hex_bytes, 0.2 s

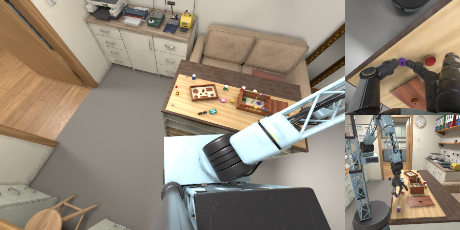R 742 898 298, 0 100 0, -55 0 83, 17, tips 0 -22 176, 30 113 167, 0 18 178, -30 111 168. Camera 951, 0 90 43, 100 0 0

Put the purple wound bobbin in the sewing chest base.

7BB88C5C08047FF7C8FBF800800800800800800800800800800800800
